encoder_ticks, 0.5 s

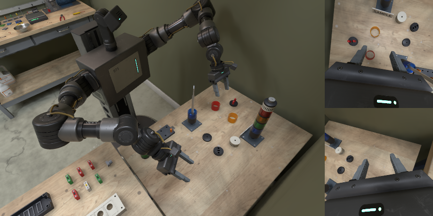R joints 116 39 -115 92 -41 -5 -57, 722 -243 188, 68 28 -68, 38 -92 0, 62. L joints 127 30 -119 101 -62 10 -31, 614 225 185, 39 -9 -92, -20 -98 1, 66. Torso joints 555. Base. Camera 880 -498 862, -48 48 -73, 76 64 -8
3371,2494,742,3096,1579,1992,1403,62,3497,2393,697,3194,1341,2161,1698,66,555,0,0,2048

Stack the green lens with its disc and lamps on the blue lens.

3371,2494,742,3096,1579,1991,1403,62,3553,2341,777,3451,1328,2112,1962,66,555,0,0,2048
